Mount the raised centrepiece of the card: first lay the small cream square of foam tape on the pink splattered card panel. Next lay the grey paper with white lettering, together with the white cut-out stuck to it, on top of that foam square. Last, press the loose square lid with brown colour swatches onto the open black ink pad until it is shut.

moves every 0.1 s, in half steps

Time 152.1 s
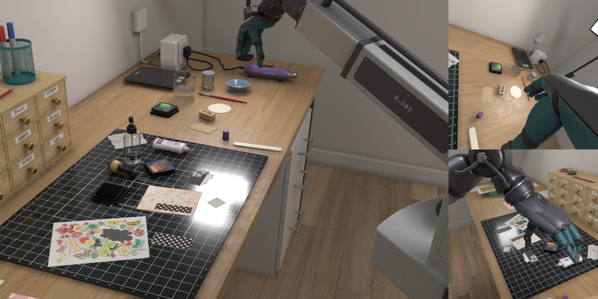C528 R520613609500600501454499589093t515490622i521603619m504605623r487605619l472601598e552573569

R502500502
Rm500499500
Ri498500500m500485501r500493502l500498501
Ri496500500m500461494r500464501l501481507
Ri495500500m501442477r501442485l504457503
Rm502449466r503439464l509440482
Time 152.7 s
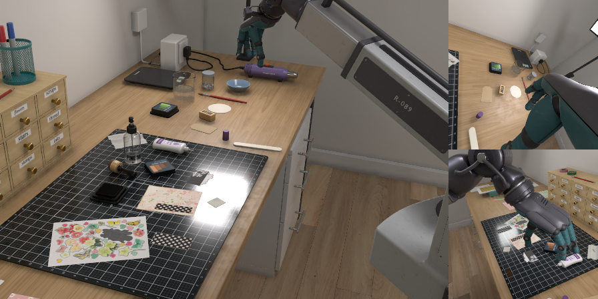C528 R520613609500600501454499589075t515490622i517603619m505556611r487558615l474571605e552573569

Rm502470470r504461462l509451468
Ri499500500r503484472l507474470
Rm501497493r501497489l503492483
Rr500499495
R498504492500494500500t500504500i500497501r500499497
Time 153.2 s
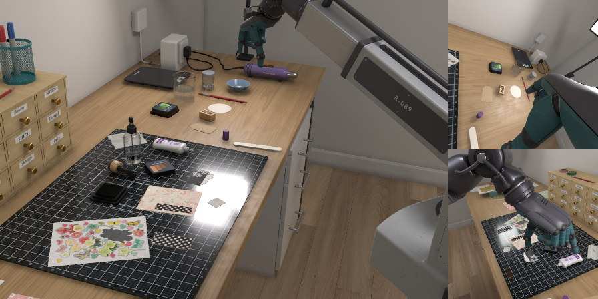C528 R520613609500600501454499589065t515490622i516603619m506537587r491532580l482532572e552573569

R494512478500484500500t500508500i500494502r500499497
R491520460500474500500t500510500i500491503
R489526448500468502500t500510499i499490502
R489530442500464502500t500510496i499490497
R489528444500464502500t500511489i500490491
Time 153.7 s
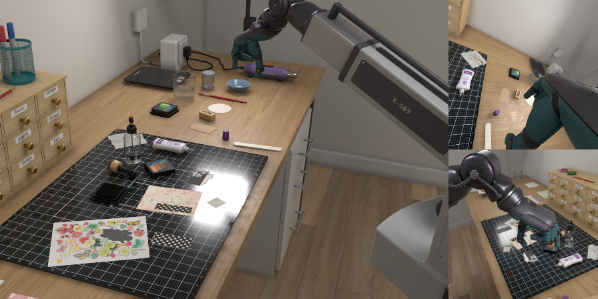C528 R517620596499600502432498573042t515506620i515589620m506537587r491532579l482532571e555579562

R489528442498462500500t500510487i501490486
R487530442498462500500t501509489i502490487
R487530442500462502500t501509493i501490492
R487530442500462502500t501505497i501496497
R487528442498462502500t500505498i500498499
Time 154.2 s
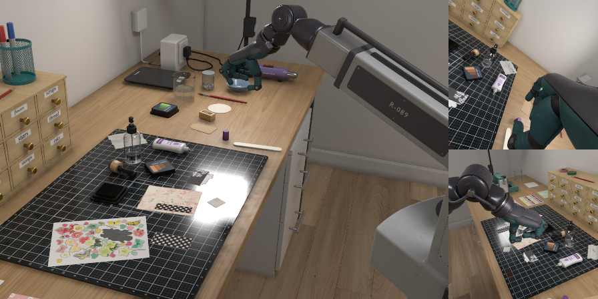C528 R514627582499600502412498548023t516519606i517576606m507537587r491532579l482532571e558586554

R487528442498464502500t500500499i500498499
R489530442498464500500t500504499i501494498m500499499r500499498l501500499
R489530442498462500500t500501500i500498500m499500500r500500499l501500500
R487528442498462502500t500502500i500498500r500500499
R487530442498462502500t501506498i501494498m500499498r500499497l501500498
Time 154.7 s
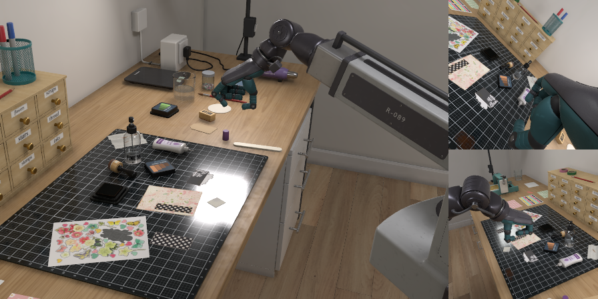C528 R509635564497600501401497512018t516522606i517572605m506536586r491532578l482532570e557593548

R487530442498462502500t501500499i500501500m500500501r500500499l500501501
R487528442500462502500t500500499
R489528442500464500500t500498500r500500501
R487530442498462500500
R487530442498462500500
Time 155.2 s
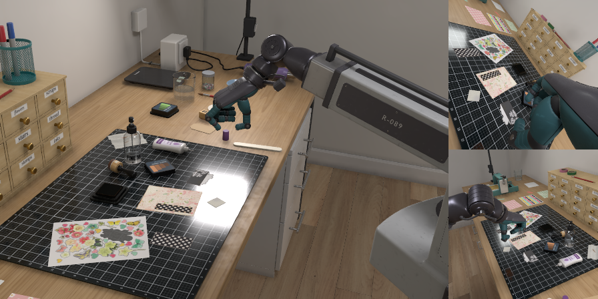C528 R506644547497600500403497477017t517523604i517573605m506536587r491531579l482532571e553599543

R487530442498462502500
R487528442498462502500
R487528444498464500500
R487532442498464500500
R487534442498462502500
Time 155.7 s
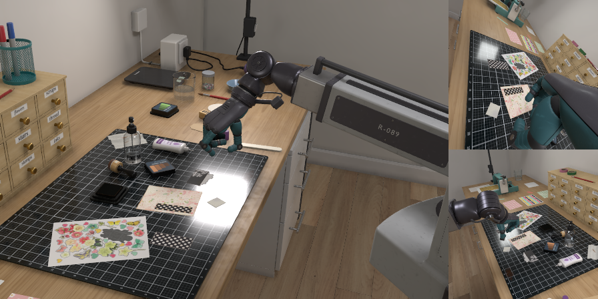C528 R502651532497600499414496448017t517523604i517573605m506536587r491531579l482533571e546606537

R489550450498466500500
R491572456498472500500
R495580472498480500500
R498568488
R500544498
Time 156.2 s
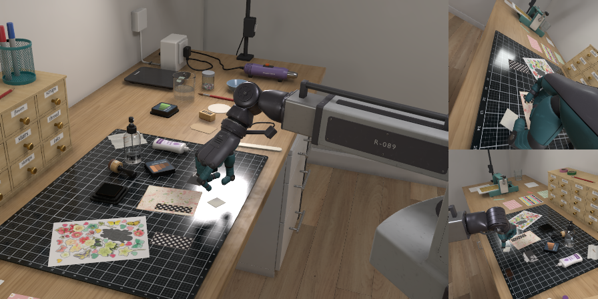C528 R500668522497600497428496431017t517523604i517573605m506536587r491531579l482533571e540620533

hold
hold
hold
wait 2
R502500504
R502500506
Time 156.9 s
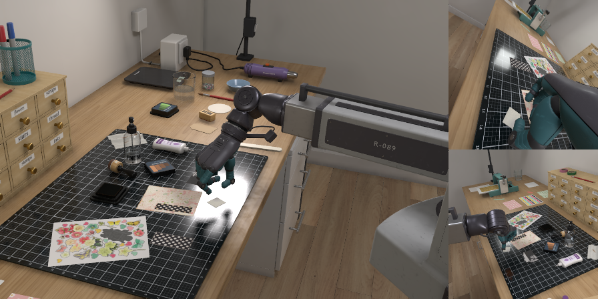C528 R500671522497600497428496431017t517523604i517573605m506536587r491531579l482533571e541622533

hold
hold
R500502502
R504512504500496500500
R508524508
R506530508500496500500
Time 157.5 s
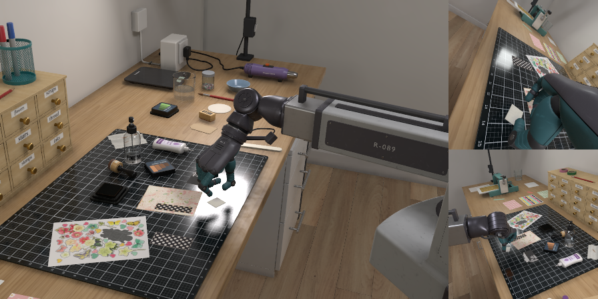C528 R501674523497600497429496430017t517523604i517573605m506536587r491531579l482533571e541625534

R504528506
R502516504
hold
hold
hold
R500502500
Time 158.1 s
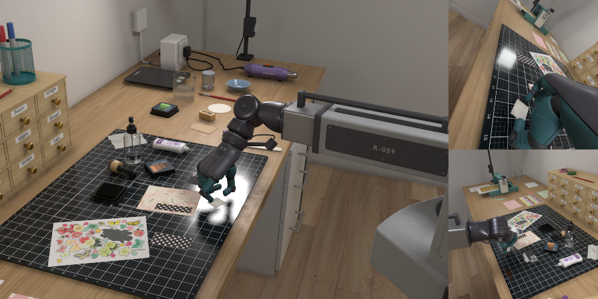C528 R501677524497600497430496429017t517523604i517573605m506536587r491531579l482533571e541628535

hold
R500502502
R502502502
R502504502
hold
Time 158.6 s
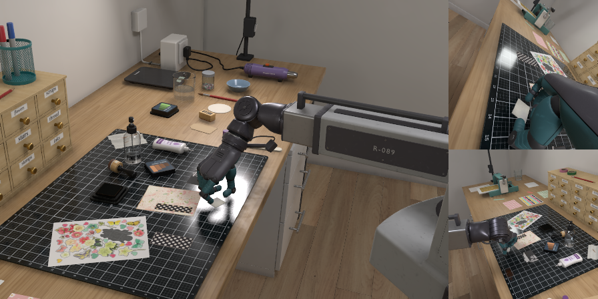C528 R501678524497600497430496429017t517523604i517573605m506536587r491531579l482533571e541628535

R500502502
hold
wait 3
R500502502
hold
R502504502
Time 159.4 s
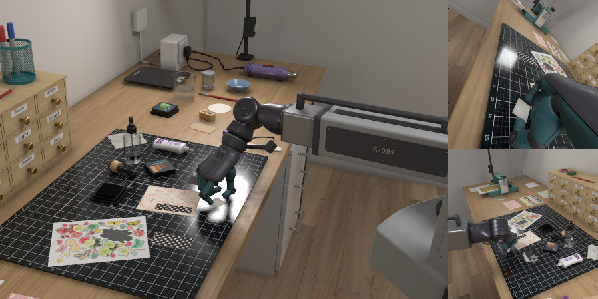C528 R501679524497600497430496429017t517523604i517573605m506536587r491531579l482533571e541629535

hold
hold
hold
R500482502
R498466502
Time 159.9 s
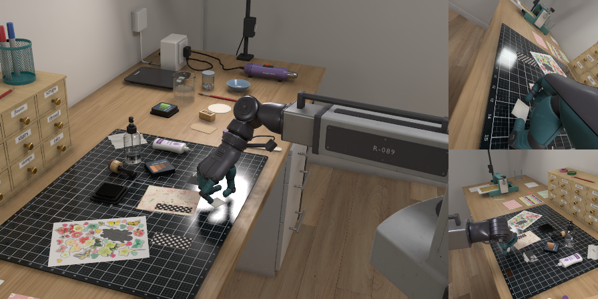C528 R501678524497600497430496429017t517523604i517573605m506536587r491531579l482533571e541628535

R494466504500500502500
R488474506
R490486506
R496494504498502500500
hold
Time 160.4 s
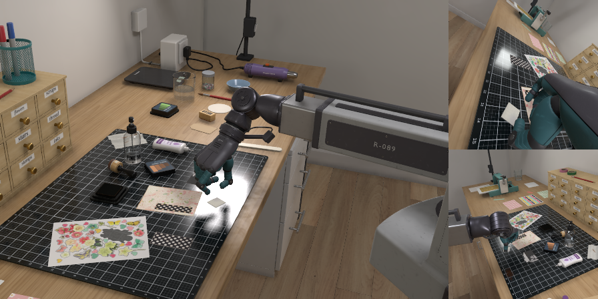C528 R499672524497600497429495429017t517523604i517573605m506536587r491531579l482533571e539624536

R502500502500500500500
R502502502
R504512500500498500500
R506524498500498500500
R506528498500498500500
R504524498
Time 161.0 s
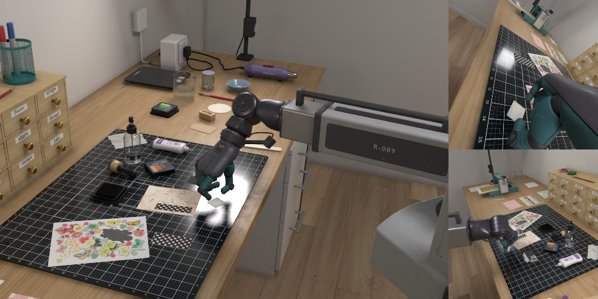C528 R500677524497600497430495428017t517523604i517573605m506536587r491531579l482533571e540627535

R502514500
hold
hold
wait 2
R500502502
R500504502
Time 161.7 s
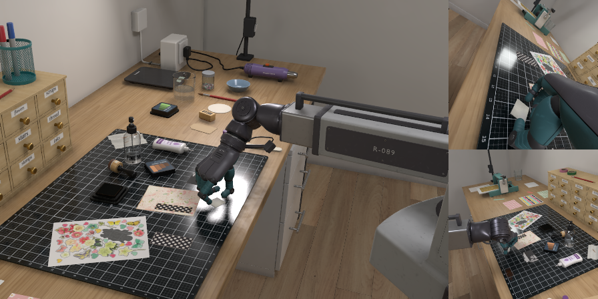C528 R500679523497600497430496428017t517523604i517573605m506536587r491531579l482533571e540629535

hold
R502502502
R502504502
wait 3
R500502502
Rt500499500
hold
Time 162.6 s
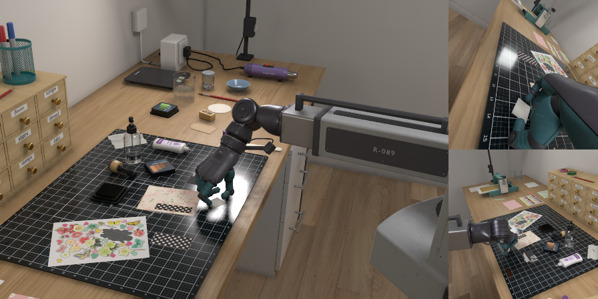C528 R500680523497600497430496428017t517522604i517573605m506536587r491531579l482533571e540630535

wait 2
Rt500503500i500497500
Rt500507500i500494500
Rt501510500i501491500
R500502502t500510500i501490499
Rt501507500i501495500
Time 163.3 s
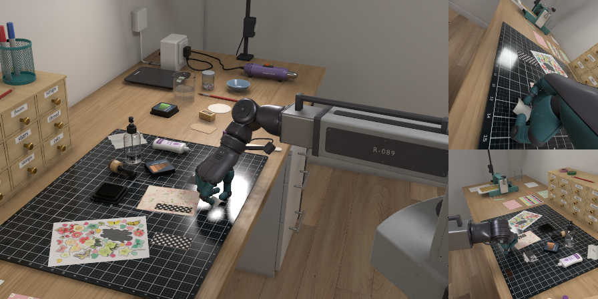C528 R500680523497600497430496428003t517532604i518564605m506536587r491531579l482533571e540630535

Ri500495499
Rt500496499i500498499m500500498r500500498l501500499
R502502502t500496500i500497499m500499496r500499496l501499497
R502502502t500497500i500497499m501498496l501499496
R500502502m501498496r500499496
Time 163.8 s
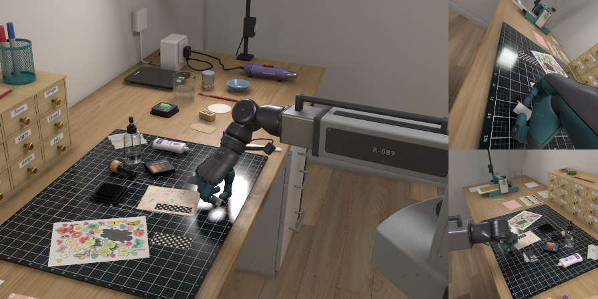C528 R500680523497600497430496428001t517531603i519560604m506535584r491531576l482532568e540630535

R500502502m500499497r500499496l501500498
Rt500501500i500498499l501500498
Rm500500498r500500497
R500504502r500500498
Rt500501501i500499500
R500502502
Ri500499500
Rt500501501i500499500
hold
Rm500500501l501500501
Rm500500502r500500501l501500502
hold
Rm500501503r500500502l500500503
Rt500499501
Rl500501502
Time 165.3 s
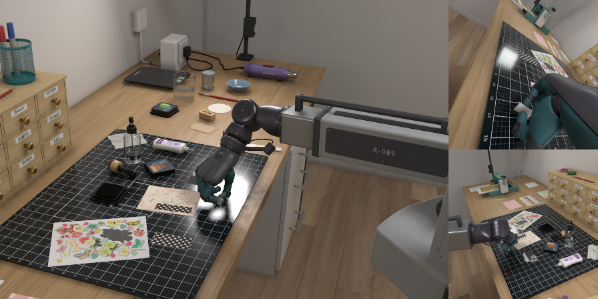C528 R500680523497600497430496428000t517535603i519556603m507535583r492530575l482531567e540630535

R500498502m499501502r500501501
Rl500501502
R502496502
R502494502
R500488502
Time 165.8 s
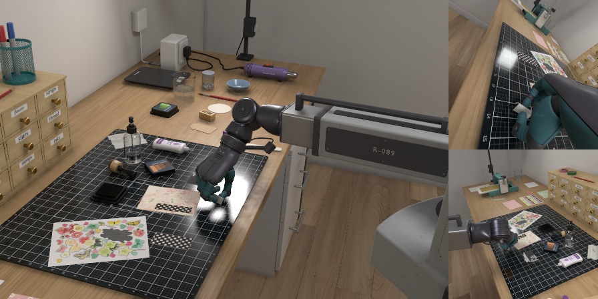C528 R500679523497600497430496428000t517534603i519557603m506535584r492531576l482532569e540629535

R500478502
R502466502m500500501
R502458502
R500464502
R500482502
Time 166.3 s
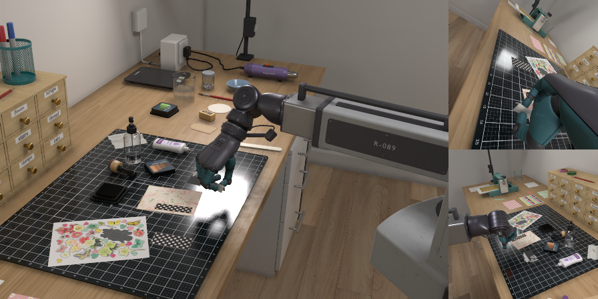C528 R500671523497600497430496428000t517534604i519557603m506535585r492531576l482532569e540623535

hold
hold
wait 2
R484500502500490500500
R466500503500480500500
R450500505500470500500
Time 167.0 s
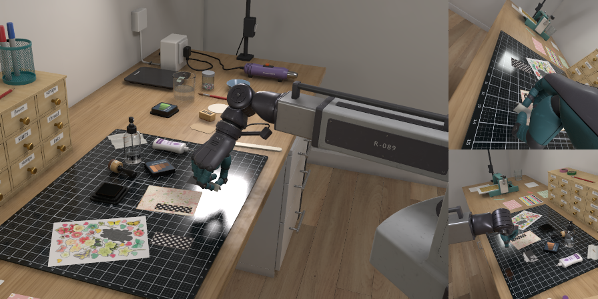C528 R497671523497600497436496424000t517534604i519557603m506535585r492531576l482532569e535622536

R442498505500466500500
R438498505500464500500
R436500503498462500500
R436500503498462500500
R438502503500464500500
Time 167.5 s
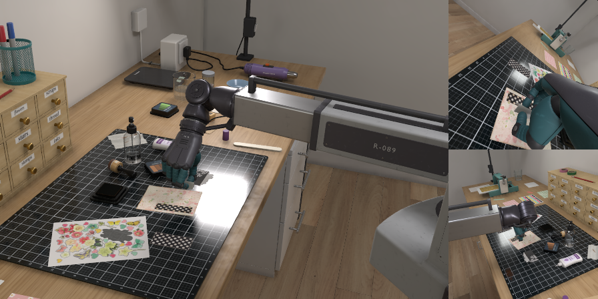C528 R480671524499600496465496406000t517534604i519557603m506535585r492531576l482532569e510622542

R446516503500470500500
R458532505500476500500
R476540504500484500500
R492538502
R502524502
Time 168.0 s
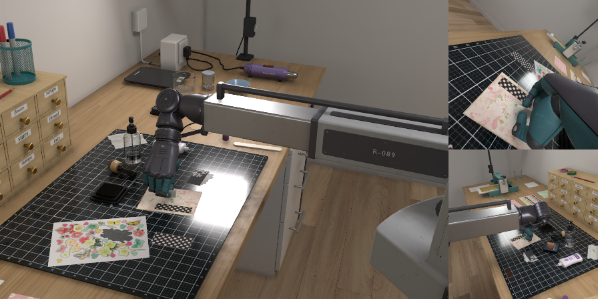C528 R471677525500600496483496402000t517534604i519557603m506535585r492531576l482532569e495629544

R502508502
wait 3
Ri500501501r499500500
Rt500497501i499505502m500501501r499500501l501500501
Rt500494501i498510502l500500502
Rt500494502i498510502m500501501r500500501
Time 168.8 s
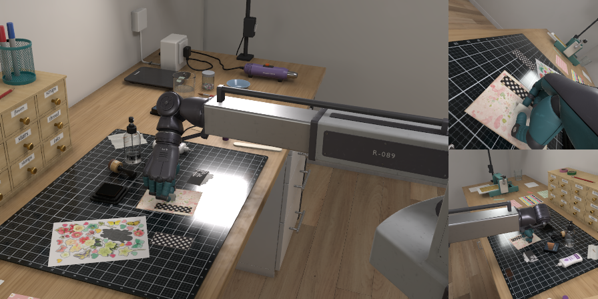C528 R471680525500600496483496402000t517532604i519559604m506536586r491531577l482532569e495630544

Rt500495501i499507501
Rt500496500l501501501
Ri500502500
Rt500497500
hold
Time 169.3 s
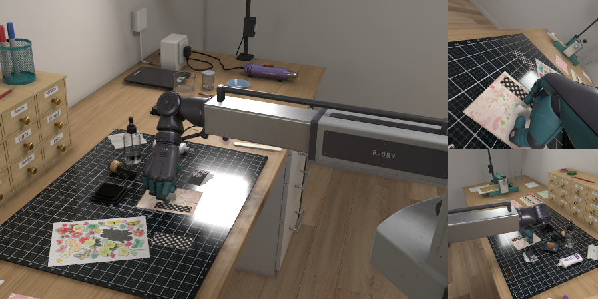C528 R471679525500600496483496402011t517526604i518568605m506536586r491531578l482532571e495630544

hold
R502488502i499502500
R500466500502500500500
R500450500504500500500t500501500i500501500
R500448500506500500500t500502500i500499500
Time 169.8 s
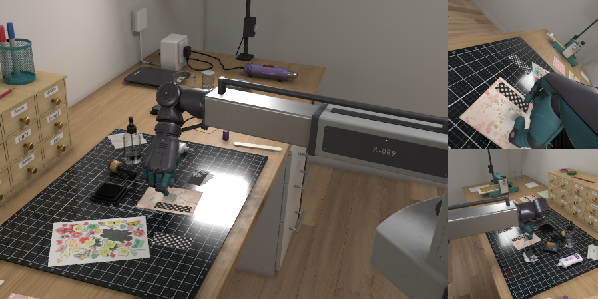C528 R471672524500600498483498402013t517526604i517569605m506536586r491531578l482532571e495624543

R500460502
R502480502
hold
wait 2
Rt500500501i500501502m500500501
Rt501494507i499509509m499505507
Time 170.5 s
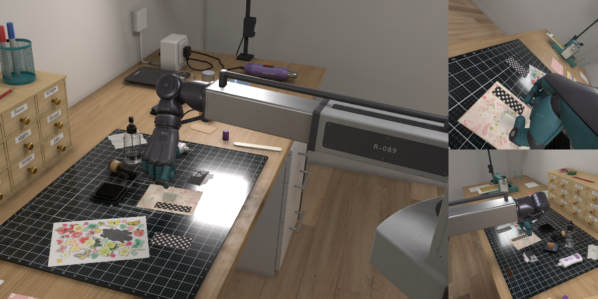C528 R471668524500600500483500402011t517527604i517569606m506536587r491531578l482532571e495619542

Rt502483515i501521515m498521527
Rt499471516i505529511m498552535
Rt497472510i504525504m499560527
R500498502t498480503i505513500m502541511
Rt500489500i503504500m502524500
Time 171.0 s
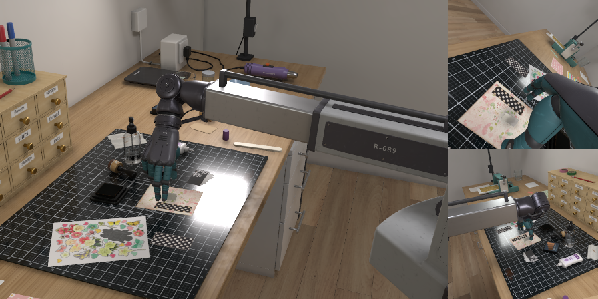C528 R471668525500600500483500402091t516493622i522602619m505597624r491531578l482532571e495619542

Rt501495500i502502500m502510499
Rt500498500
R504498510504500500500t498505500i500499501m500495500
R506496524510500500500t498509500i500494502m500490500
R509494532514500500500t498511500i500491503m500489500
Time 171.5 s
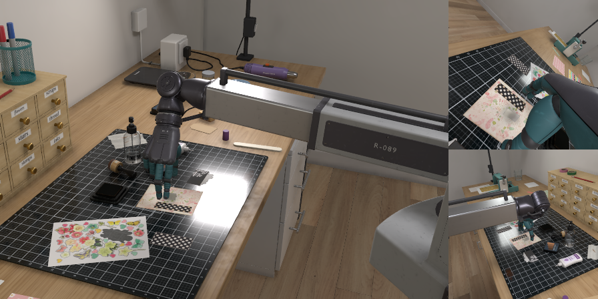C528 R471668527500600503483503402090t516495622i523601620m506599623r491531578l482532571e495618543

R509494536518500500500t499505500i500495502m500496500
R509496536518500500500t500505500i500496501m500496500
R509502534516500500500i500499500m500499500
R508508524512500498500t500512500i500495501m500494500r500499497l501500498
R504514512t500501500i500498501m500499500r500500499l501500500
